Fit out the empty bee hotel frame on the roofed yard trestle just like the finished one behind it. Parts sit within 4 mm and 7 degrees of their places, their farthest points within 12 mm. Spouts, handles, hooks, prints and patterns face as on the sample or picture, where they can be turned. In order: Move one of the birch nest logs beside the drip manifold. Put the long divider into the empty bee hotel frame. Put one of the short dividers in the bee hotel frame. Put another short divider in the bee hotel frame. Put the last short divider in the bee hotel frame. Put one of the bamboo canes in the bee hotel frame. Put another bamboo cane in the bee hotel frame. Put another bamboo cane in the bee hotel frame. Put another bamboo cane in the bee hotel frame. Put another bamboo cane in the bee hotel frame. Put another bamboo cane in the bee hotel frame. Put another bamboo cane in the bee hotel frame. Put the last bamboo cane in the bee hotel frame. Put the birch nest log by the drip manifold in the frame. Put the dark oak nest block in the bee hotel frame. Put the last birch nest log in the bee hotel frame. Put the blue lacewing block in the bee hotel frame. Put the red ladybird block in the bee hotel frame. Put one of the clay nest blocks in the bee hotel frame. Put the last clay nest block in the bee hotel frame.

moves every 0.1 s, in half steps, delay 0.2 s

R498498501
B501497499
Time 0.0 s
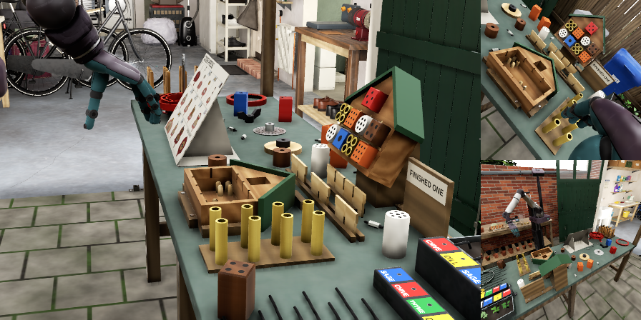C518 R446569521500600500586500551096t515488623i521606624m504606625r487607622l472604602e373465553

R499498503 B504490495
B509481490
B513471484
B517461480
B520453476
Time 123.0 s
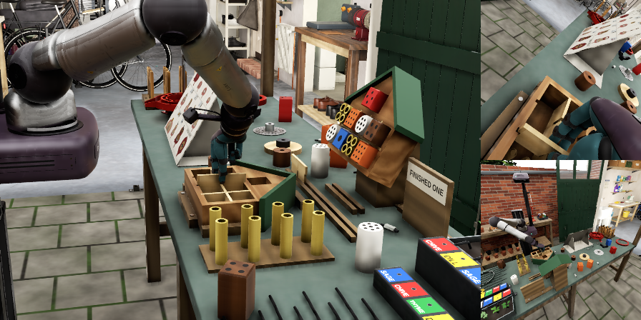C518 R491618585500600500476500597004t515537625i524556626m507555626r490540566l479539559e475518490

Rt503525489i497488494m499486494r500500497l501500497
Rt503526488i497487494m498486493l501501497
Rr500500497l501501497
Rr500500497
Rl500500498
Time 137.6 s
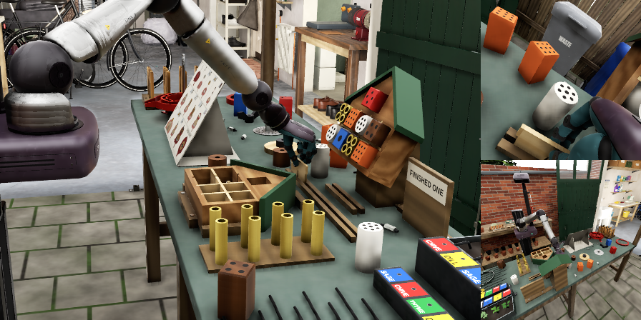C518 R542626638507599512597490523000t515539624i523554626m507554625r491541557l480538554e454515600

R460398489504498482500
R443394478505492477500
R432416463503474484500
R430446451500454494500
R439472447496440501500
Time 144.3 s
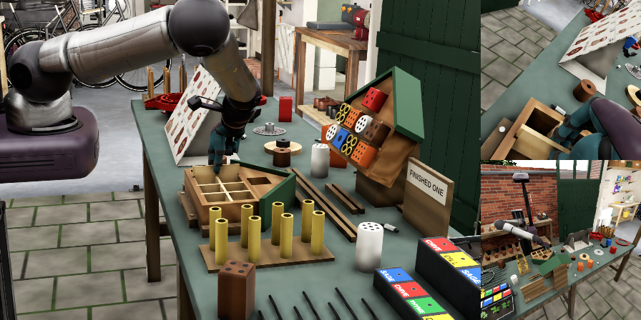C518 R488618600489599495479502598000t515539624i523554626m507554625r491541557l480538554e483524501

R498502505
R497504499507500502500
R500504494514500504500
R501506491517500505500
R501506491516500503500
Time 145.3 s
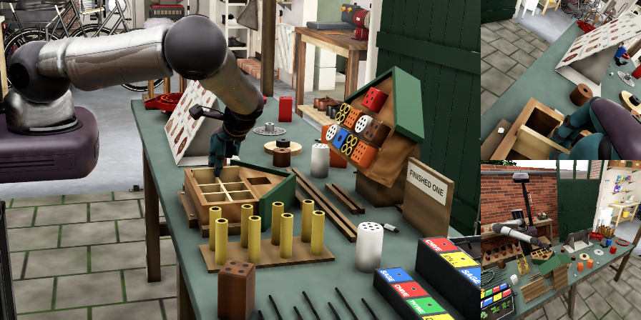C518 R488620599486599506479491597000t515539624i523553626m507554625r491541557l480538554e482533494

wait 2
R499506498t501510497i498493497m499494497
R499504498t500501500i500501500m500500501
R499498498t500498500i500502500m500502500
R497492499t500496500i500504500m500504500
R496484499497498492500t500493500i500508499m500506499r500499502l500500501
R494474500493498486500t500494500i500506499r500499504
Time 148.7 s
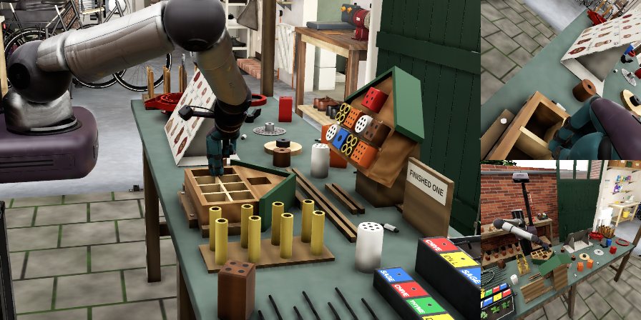C518 R488620598500600500476500597000t515546622i523550625m503545622r490540560l479539554e482522500

R497498492t500476505i500517502m502523505
R500490494t501465507i502528503m501535506r500500506l500500504e495500493
R499480496t499464507i502529503m500531507
R497470499t498461508i502527504m501528509
R498462494t498473503i500514501m501519504r500500502l500500502
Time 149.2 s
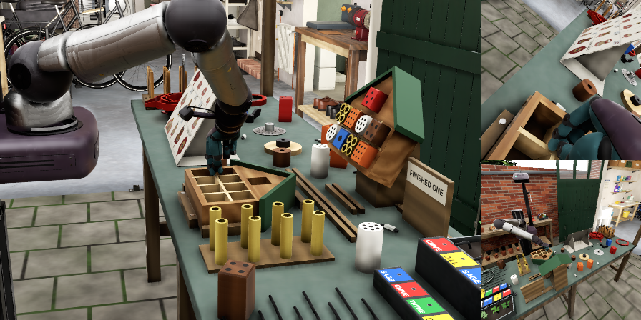C518 R488621599500600500476500597000t516557615i523551622m505544616r490540561l479539555e482522500

R500446481500504500500r500500502
R499432462500508500500i499501499l500500502
R500436422500512500500m500502500
R502450385500514500500t501500501
R503470357500516500500
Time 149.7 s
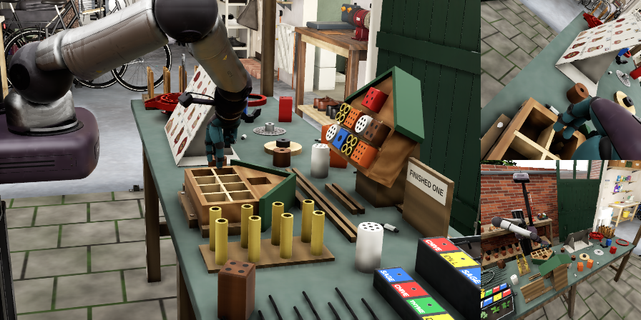C518 R488611596500600500478500598048t514515624i525579626m506578626r491540566l478539559e477517495

R503480346500516500500e385508379
R502486344500516500500
R502486344500516500500
R502488344500516500500
R503490351501516502500
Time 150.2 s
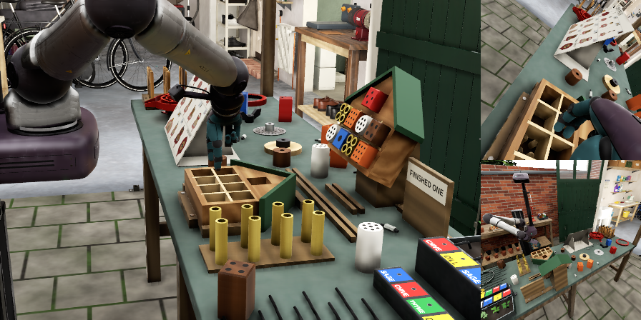C518 R489603567500600500490500599048t515515625i524578626m506579625r490540566l478539559e454514471

R502496366499514503500
R503504387498512501500
R501512423498508501500
R501518455498506501500
hold
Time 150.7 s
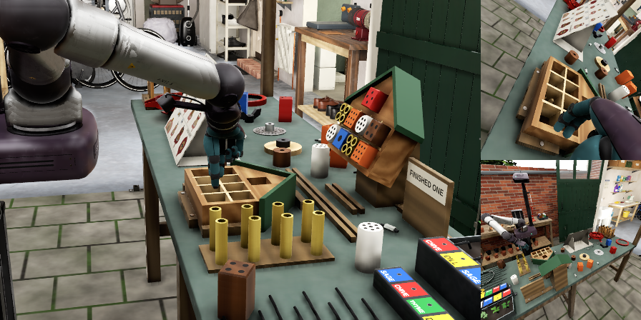C518 R489602535500600501501499600048t515515625i524578626m506579625r490540566l478539559e429518457

R501508496
hold
R498500501
hold
R498500501t500505500i500494500m500495500e496508495
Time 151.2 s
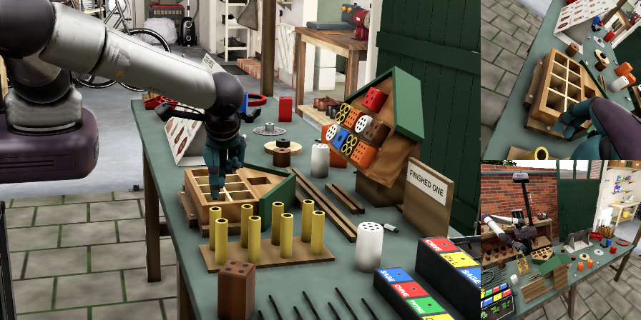C518 R490605529500600500504500600048t515515625i524578626m506579625r490540566l478539559e426519456

R499510503
R497522503t500505500i500494500m500495500
R497542503t500505500i500494500m500495500
R497554503t500505500i500494500m500495500
R499554503t500505500i500494500m500495500
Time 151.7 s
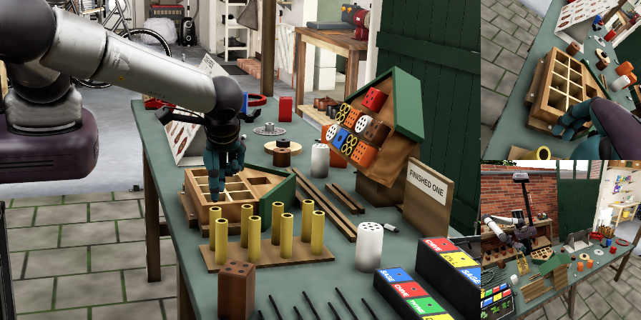C518 R490607529500600500504500600037t515520625i524572626m506573625r490540566l478539559e426521455

R498542501t500505500i500494500m500495500
R498524501t500505500i500494500m500495500
Rt500505500i500494500m500495500
Rt500505500i500494500m500495500
Rt500501500i499499500m500495500
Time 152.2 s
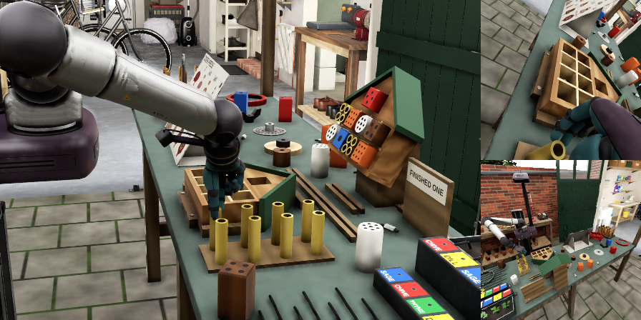C518 R489616530500600500504500600021t515528625i524562626m506565626r490540566l478539559e429525454

Rm500494499
Rt500507498i499495499m500498499
Rt501512497i499493498m500498498r500500498l501500498
Rr500500497
Rl501500497
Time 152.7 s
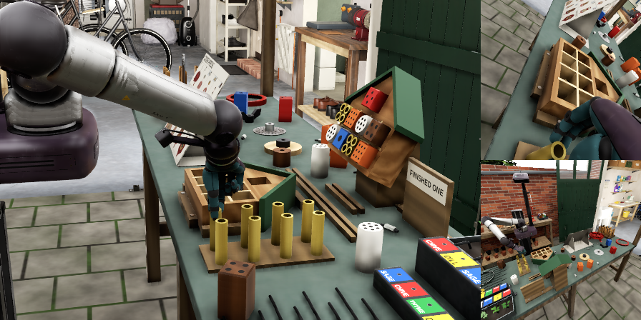C518 R489616530500600500504500600018t515528625i524560626m506561626r490540566l478539559e429526454

Rm500497499r500500497
R499500503r500500497l500500498
Rl500500498
Rt501511497r500500497l500501498
Rm500496498l501501498
Ri499493498r499500497l500501498
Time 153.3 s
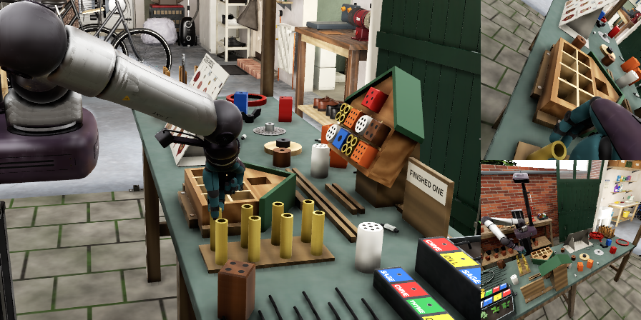C518 R489617530500600500504500600017t514529625i524560626m506562625r491540561l479539555e430526454

Rr499501498l500501498
R499492503
R499482503
R498460501t502511497r500501499l500501499
R498434501500498500500
R500410506500496500500
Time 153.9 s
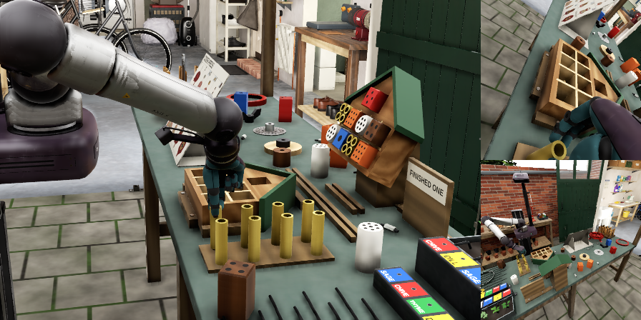C518 R489615530500600500504500600017t514530624i524560626m506562625r490541558l479541552e429525455

R500396519500494500500m500496499r500501499e481456513
R501406551500492500500t502512497
R503432592500490500500t502513497i498492498r500501499
R507458629500488500500i498492497m500495498r500501499
R508476648500488500500
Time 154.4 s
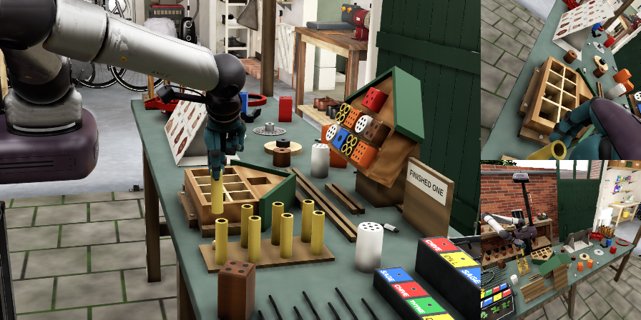C518 R490596535500600500500500600016t515530624i524560626m506562625r490542556l478542551e426516457

R508484654500488500500i499491497
R506488655502486499500
R506488655502486499500e617488586
R506488655502486499500e612492596
R508488654502488499500e603494606
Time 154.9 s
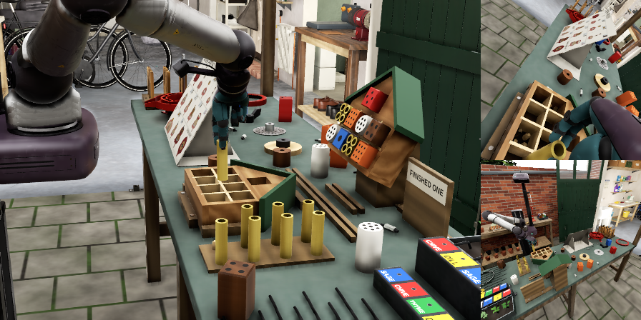C518 R492591567500600499490501599016t515530625i525560626m507562625r490543556l478542551e448509471

R507488652502488499500e593496614
R505492640502488499500e582502611
R505498621501488497500e567508601
R502508590499492498500e551514578
R501516557500494500500e535516551
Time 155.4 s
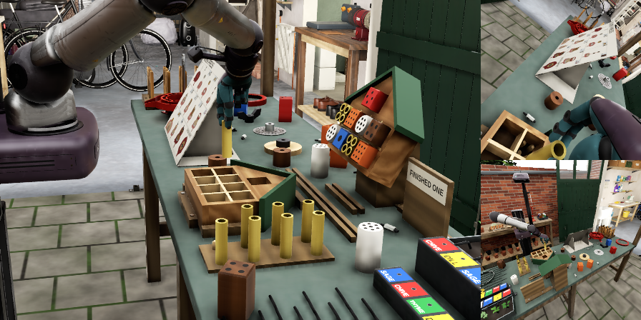C518 R494589600499600500480500598016t515530625i525560626m507562625r490543556l478542551e471507494

R499516528502496499500
R499510509502498499500
R498502501
hold
hold
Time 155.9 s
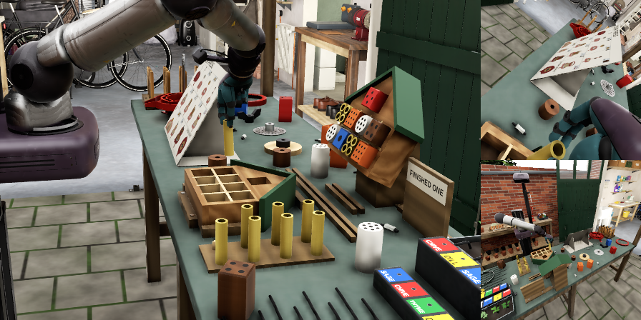C518 R494592611500600500476500597016t515530625i525560626m507561625r490543556l478542551e479510506

hold
hold
R499498496
Rt503513496
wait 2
R499508496501500504500
R499518496501500510500
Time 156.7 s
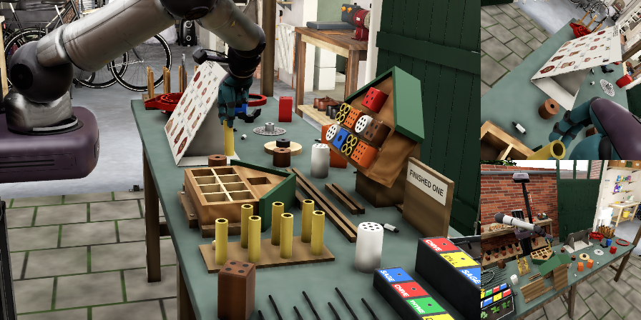C518 R494591610500600500476500597016t515530624i525560626m507561625r490543556l478542551e478510505

R501532496
R501538497
R499546498
R498548501
R499548504
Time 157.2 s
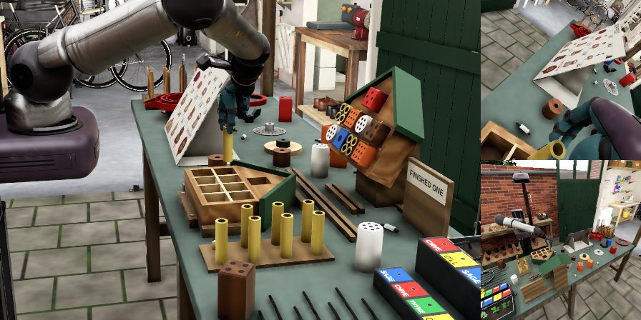C518 R495596610495600500476498597016t515530624i525560626m507561625r490543556l478542551e481514505

R503544508
R503540508
R501538504
R500538500
R497538499
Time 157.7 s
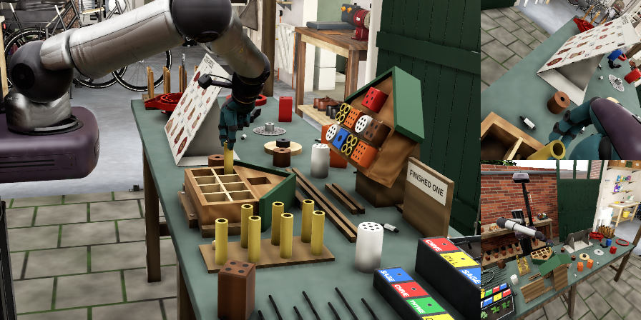C518 R495607611495600500476498597016t515530624i525560626m507561625r490543556l478542551e484520508

R497536497
R497530497
R499518496
R499508498
hold
